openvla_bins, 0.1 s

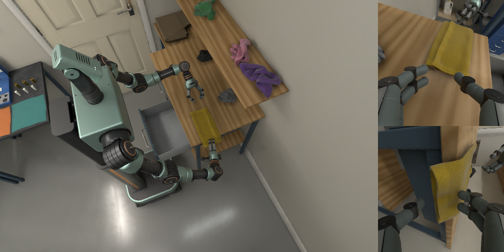R 156 122 1449, 0 -66 75, -20 -74 -65, 56, tips 0 -37 146, 12 36 147, -12 36 146. L 59 -186 1495, 39 86 31, -82 48 -31, 42, tips 0 31 145, 12 -29 146, -12 -29 146. Base. Camera 2148, -6 -44 -90

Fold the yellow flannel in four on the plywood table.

127 125 128 128 128 128 113 128 128 128 128 128 128 128 128 128 128 128 128 128 128 128 86 128 128 128 128 128 128 128 128 128 128 128 128
